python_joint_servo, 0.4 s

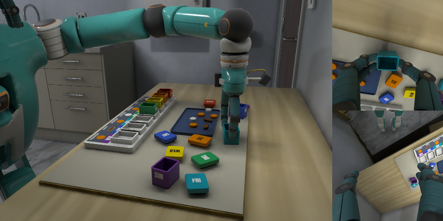R joints 153 54 -77 99 131 -101 -6, 370 -36 307, 0 0 -100, 0 100 0, 126, tips 0 -75 146, 12 74 147, -12 74 147. L joints 109 74 -81 68 -80 87 -35, 610 395 46, 1 0 -100, 61 -79 1, 42, tips 0 30 145, 12 -29 146, -12 -29 147. Torso joints 384. Base. Camera 923 -162 310, -65 69 -33, 73 68 -3
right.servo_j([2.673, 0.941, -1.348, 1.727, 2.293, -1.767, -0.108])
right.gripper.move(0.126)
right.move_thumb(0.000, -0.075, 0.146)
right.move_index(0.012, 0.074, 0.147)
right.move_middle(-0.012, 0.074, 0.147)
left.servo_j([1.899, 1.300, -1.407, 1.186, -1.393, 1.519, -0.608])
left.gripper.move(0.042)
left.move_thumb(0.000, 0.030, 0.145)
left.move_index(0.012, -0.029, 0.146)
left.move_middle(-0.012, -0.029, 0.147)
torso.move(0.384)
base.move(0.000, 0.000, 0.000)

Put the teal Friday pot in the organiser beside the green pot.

right.servo_j([2.673, 0.941, -1.347, 1.728, 2.293, -1.767, -0.107])
left.servo_j([1.945, 1.377, -1.389, 1.321, -1.380, 1.572, -0.406])
left.gripper.move(0.027)
left.move_thumb(0.000, 0.012, 0.140)
left.move_index(0.012, -0.016, 0.143)
left.move_middle(-0.012, -0.014, 0.144)
